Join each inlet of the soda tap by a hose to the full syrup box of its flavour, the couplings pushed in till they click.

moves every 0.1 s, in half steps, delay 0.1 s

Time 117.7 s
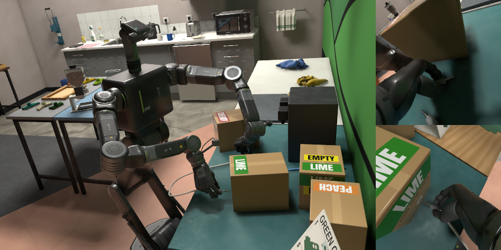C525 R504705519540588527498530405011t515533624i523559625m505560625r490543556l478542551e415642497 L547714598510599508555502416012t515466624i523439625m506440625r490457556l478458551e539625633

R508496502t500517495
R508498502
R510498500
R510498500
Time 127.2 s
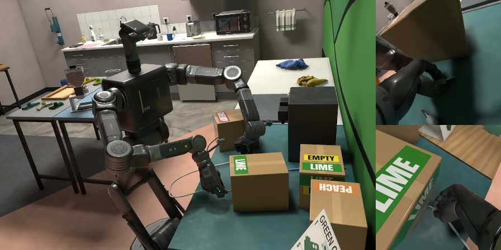C525 R510704517540588527499529404009t512532624i523555624m506559625r490542559l479541553e419643499 L547714598510599507555501416012t515467624i524440624m507440624r490457556l478458551e540625633

Rt501507498
Rr500500502
Rt500507498l501500501
Ri500498499
Rt500505499i500499499m500498499
Rt500502500i500499500m500499500l499500500
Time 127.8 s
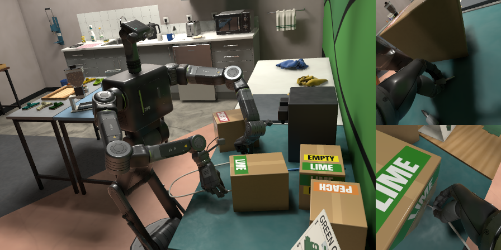C525 R510704517540588526499529404009t512533624i523555625m507559625r490541561l479540555e419643499 L547714598510599507555501416012t515467624i524440624m507440624r490457556l478458551e540625633

Rt500499500i500501500m500501500
Rt500499500i500502500m500502500
Rt500498500i500503500m500503500
Rt500498500i500503501m500503500
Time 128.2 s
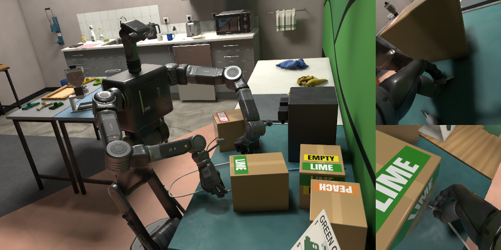C525 R510704517540588527499529404012t512531624i523557624m507560625r490541561l478540555e419643499 L547714598510599507555501416012t515467624i524440624m507440624r490457556l478458551e540625633

Rt500495499i500508500m500505500l501500500
Rt502495499i500508500r500500502l501500502
Rt503495500m500503501l501499503
Rt502499501i500503501m500502501
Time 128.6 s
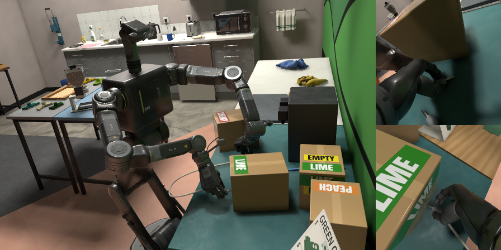C525 R510704517540588526499529404022t513527624i523563625m507565625r490541562l478540556e419643499 L547714598510599507555501416012t515467624i524440624m507440624r490457556l478458551e540625633

R497498502t501501501r500500502l500500502
R495502503501500504500
R495504503501502512500l500500501
R495506503500502514500r500499501
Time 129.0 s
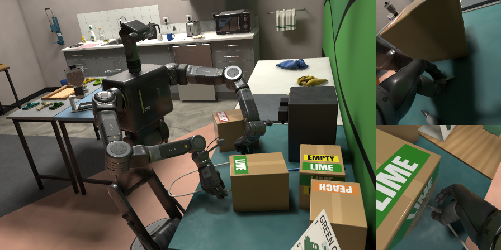C525 R509705518538589527498530405025t515526625i523567626m507567626r490541565l479539559e420643499 L546714598510599507555501416012t515467624i524440624m507440624r490457556l478458551e540625633

R495506506499502513500
R495504503498500508500
hold
hold
